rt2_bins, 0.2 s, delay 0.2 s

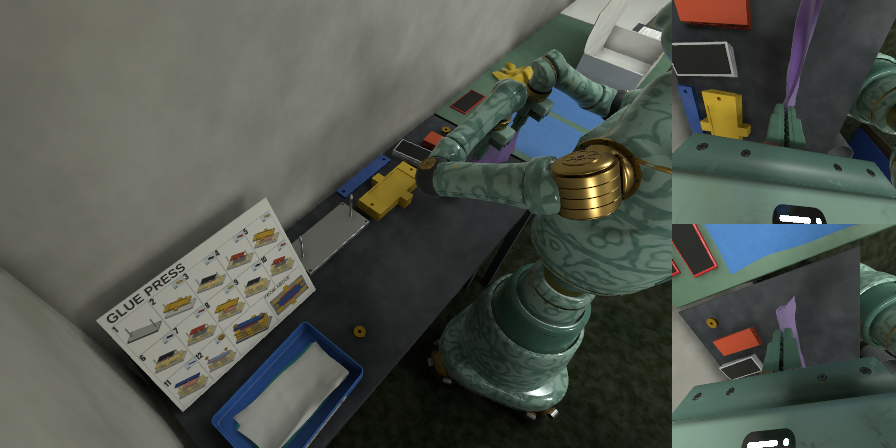R 393 -156 166, 10 0 -100, -99 -10 -10, 2. L 378 28 165, 8 1 -100, -99 -10 -8, 3. Base. Camera -85 873 992, 49 -35 -80, -59 -81 0

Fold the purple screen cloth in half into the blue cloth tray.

0 131 135 132 128 126 127 251 133 136 133 128 126 125 248 128 128 128
